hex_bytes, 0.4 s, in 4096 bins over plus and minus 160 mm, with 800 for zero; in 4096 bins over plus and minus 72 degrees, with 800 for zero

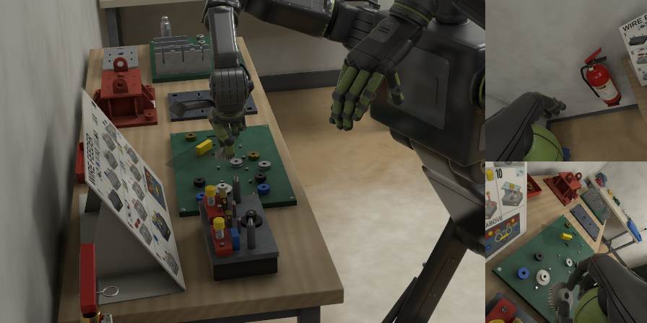R -62 753 1442, 13 99 4, -25 0 97, 8, tips 18 31 107, 18 62 108, 7 45 63, -10 42 56, -22 41 51. L 169 488 1066, 0 100 0, 85 0 53, 96, tips 15 12 123, 21 -106 124, 4 -106 125, -13 -107 122, -28 -104 102. Base. Camera 1766, -2 47 88, 100 4 0

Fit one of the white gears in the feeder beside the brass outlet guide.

8633EA87F80E7FA848FFF8008008008008008008008047F48008008008008008007EE802802800800800000800800800800800800800800800800800800800800800800800800
